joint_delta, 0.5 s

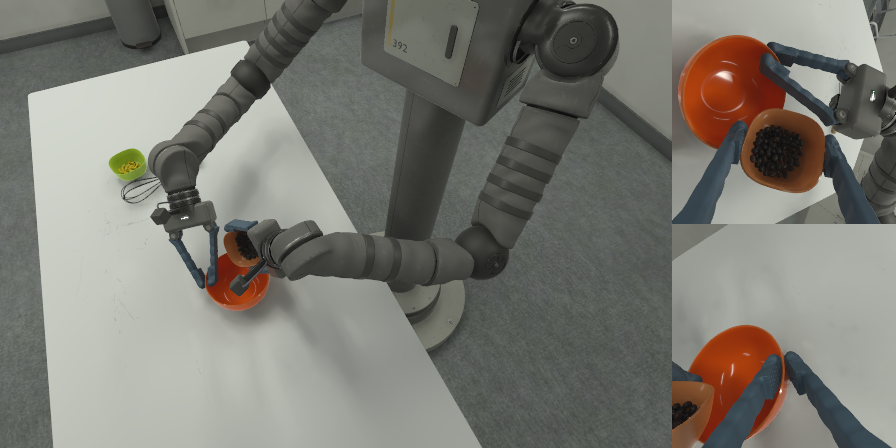R joints 29 28 -30 87 -132 71 -45, 622 -113 51, 36 65 -66, 75 -63 -21, 3. L joints 37 11 -38 89 -144 96 9, 533 -79 115, 0 -72 -70, -11 -70 71, 85. Camera 773 393 883, -43 -40 -81, -67 74 0

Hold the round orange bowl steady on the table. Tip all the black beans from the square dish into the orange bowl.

R500500500500501500500497 L496481522472500498713490
